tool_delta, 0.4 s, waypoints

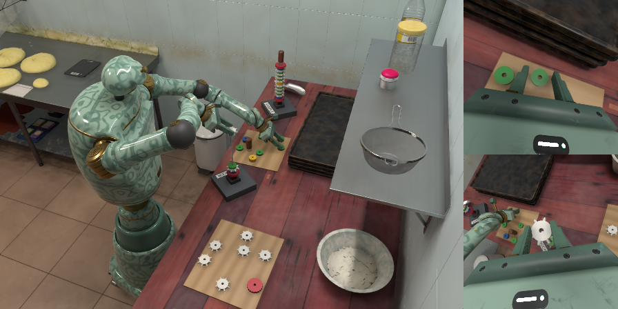R -48 984 1279, 72 68 14, 13 7 -99, 37. L 195 1279 1527, 69 71 -14, -21 0 -98, 47. Base. Camera 2120, -3 66 75, 100 4 0

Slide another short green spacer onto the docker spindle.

R493501507500500500497 L494500506499500501500 B500500500
